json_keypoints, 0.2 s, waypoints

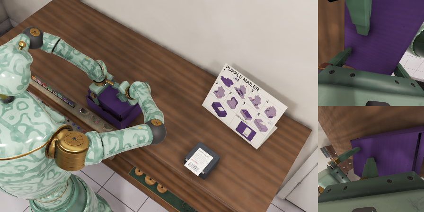R 496 -44 111, 5 66 -75, -6 -75 -66, 0. L 472 25 95, 13 -1 -99, -99 8 -13, 110. Base. Camera -230 -734 1493, 47 30 -83, 56 -83 2
{"right": {"points": [489.0, -123.4, 201.1, 496.1, -36.6, 118.0, 495.0, -51.5, 104.7]}, "left": {"points": [457.2, 26.4, 213.9, 408.0, 30.5, 86.7, 536.5, 20.5, 103.0]}, "base": [0.0, 0.0, 0.000]}

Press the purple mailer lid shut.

{"right": {"points": [485.2, -122.7, 188.0, 491.6, -36.3, 104.4, 490.5, -51.3, 91.2]}, "left": {"points": [438.1, 28.5, 219.0, 390.1, 32.7, 91.3, 518.5, 22.6, 108.9]}, "base": [0.1, 0.1, 0.000]}
